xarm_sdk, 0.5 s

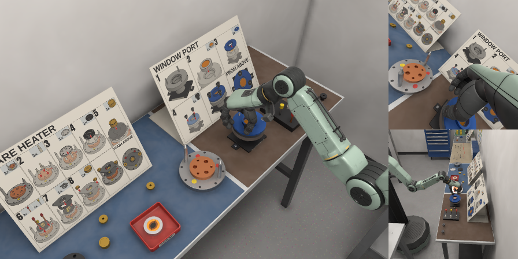R 686 155 994, 0 0 -100, 88 47 0, 41, tips 22 23 149, 31 83 149, 8 83 149, -13 48 80. Camera 90 686 1899, 55 -34 -76, -53 -85 0
arm.set_servo_cartesian([686.3, 154.6, 994.2, -179.8, 0.0, 118.0])
arm.set_gripper_position(304)
arm.move_thumb(21.9, 22.8, 149.4)
arm.move_index(30.6, 83.0, 149.4)
arm.move_middle(8.4, 83.4, 149.5)
arm.move_ring(-13.3, 48.2, 79.8)

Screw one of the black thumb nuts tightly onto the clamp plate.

arm.set_servo_cartesian([707.2, 127.3, 994.6, -180.1, 0.1, 118.0])
arm.set_gripper_position(236)
arm.move_thumb(16.4, 31.9, 147.8)
arm.move_index(30.6, 83.1, 149.4)
arm.move_middle(8.3, 83.5, 149.4)
arm.move_ring(-13.3, 48.2, 79.9)
